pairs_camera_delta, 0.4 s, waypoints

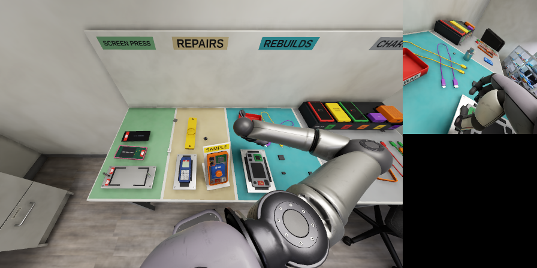R 261 30 636, 8 32 95, 98 12 -13, 17, tips 13 18 90, 14 58 92, 5 37 62, -8 34 55. Base. Head -21 55. Camera 626, 0 -57 -82

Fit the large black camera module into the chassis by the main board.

position x=-68 y=-86 z=+48 rotation rx=+13.6 ry=+2.9 rz=+18.5 grip=-5 thumb thumb_x=+1 thumb_y=+4 thumb_z=-1 index index_x=+1 index_y=-5 index_z=-2 middle middle_x=+0 middle_y=+0 middle_z=-2 ring ring_x=+0 ring_y=+1 ring_z=-2 | base forward=+0 left=+0 turn_left=+0.0
